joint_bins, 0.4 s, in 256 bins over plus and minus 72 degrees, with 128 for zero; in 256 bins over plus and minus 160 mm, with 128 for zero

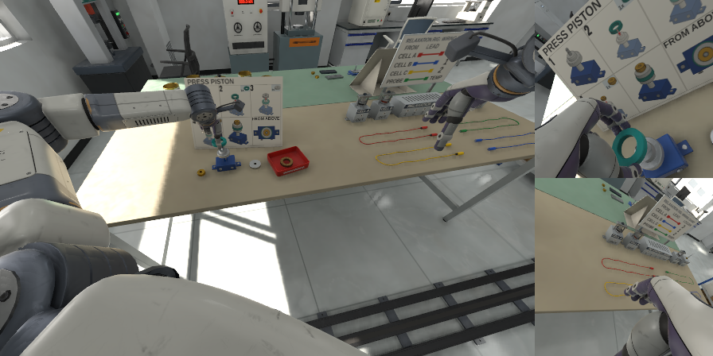R joints 88 41 -57 101 -117 99 -131, 594 -196 1137, 0 0 -100, 100 0 0, 96, tips 15 -12 123, 21 106 124, 4 106 125, -13 107 122, -28 104 102. L joints 107 68 -112 107 57 -73 82, 567 407 958, 0 0 -100, -81 -59 0, 45, tips 15 -17 124, 24 -77 125, 6 -77 125, -10 -42 56, -22 -42 51. Torso joints 664. Head 22 49. Camera 123 29 1373, 61 25 -75, 37 -93 0

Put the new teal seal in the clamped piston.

128 128 128 128 128 128 128 255 128 128 128 128 128 128 128 128 128 128 128 128 128 128 128 127 127 128 128 128 128 129 83 128 128 128 128 128 128 128 128 128 128 128 128 128 128 128 128 128 128
